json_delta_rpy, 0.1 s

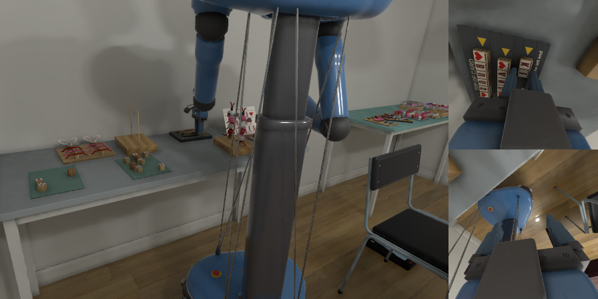R 220 -216 93, 0 0 -100, 0 -100 0, 94. L 602 171 40, 0 0 -100, -94 -34 0, 28. Base. Camera -983 403 512, 91 -22 -34, -22 -97 6

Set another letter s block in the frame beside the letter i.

{"left": {"position": {"x": -7.1, "y": 5.6, "z": 13.5}, "rotation": {"roll": 0.0, "pitch": 0.0, "yaw": 0.5}}}
